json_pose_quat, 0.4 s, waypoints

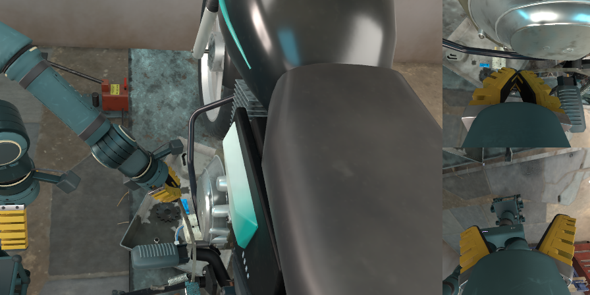R 429 -180 1262, 0 0 -100, 0 -100 0, 87. L 696 -33 1112, 64 0 -77, 0 -100 0, 0. Camera 596 -592 1912, 21 63 -74, 98 -14 16
{"right": {"position": [0.429, -0.180, 1.262], "rotation": [0.000, -1.000, 0.000, 0.000], "gripper": 0.087}, "left": {"position": [0.696, -0.033, 1.112], "rotation": [0.002, -0.940, -0.002, -0.342], "gripper": 0.000}}

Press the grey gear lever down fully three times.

{"left": {"position": [0.698, -0.035, 1.083]}}
